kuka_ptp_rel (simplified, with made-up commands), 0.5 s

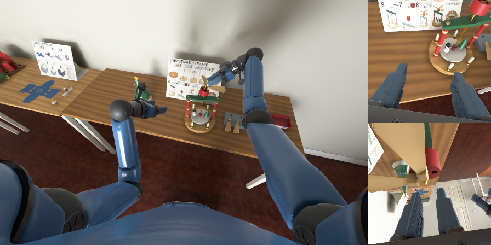R joints 5 59 52 53 -107 -77, 719 -104 351, 1 77 -64, -100 1 0, 23. L joints 4 12 133 25 -99 162, 552 153 322, 67 -37 -64, -48 -88 0, 65. Torso joints 750. Base. Head 3 54. Camera 104 4 826, 58 3 -81, 5 -100 0

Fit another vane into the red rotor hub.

R: PTP_REL {A1 8.99, A2 -14.27, A3 27.18, A4 -0.11, A5 2.46, A6 18.08}
R: GRIP(26.8)
L: PTP_REL {A1 0.25, A2 -0.02, A3 -0.08, A4 0.23, A5 0.04, A6 -0.12}
